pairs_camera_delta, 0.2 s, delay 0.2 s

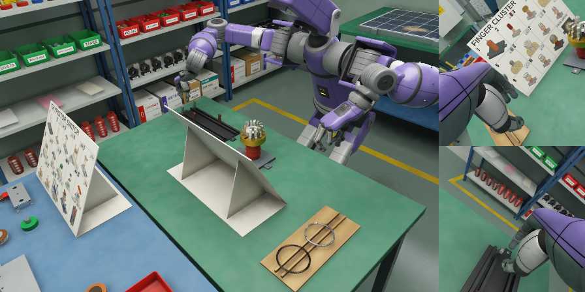R -156 -216 1502, 8 81 58, -68 -38 63, 11, tips 15 28 124, 15 65 125, 6 43 75, -10 40 66. L 324 -5 987, 7 81 58, 96 -20 17, 33, tips 15 -22 124, 24 -71 125, 6 -71 125, -10 -40 66. Base. Camera 794, -7 -81 -58

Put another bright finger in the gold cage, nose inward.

R: position x=-15 y=+29 z=+41 rotation rx=+0.6 ry=+2.3 rz=+1.9 grip=+1 thumb thumb_x=+0 thumb_y=+1 thumb_z=+0 index index_x=+0 index_y=+0 index_z=+0 middle middle_x=+0 middle_y=+0 middle_z=+0 ring ring_x=+0 ring_y=+0 ring_z=-1 | L: position x=+0 y=+0 z=+0 rotation rx=+0.0 ry=+0.0 rz=+0.0 grip=+1 thumb thumb_x=+0 thumb_y=+0 thumb_z=+0 index index_x=+0 index_y=+0 index_z=+0 middle middle_x=+0 middle_y=+0 middle_z=+0 ring ring_x=+0 ring_y=+0 ring_z=+0 | base forward=+0 left=+0 turn_left=+0.0
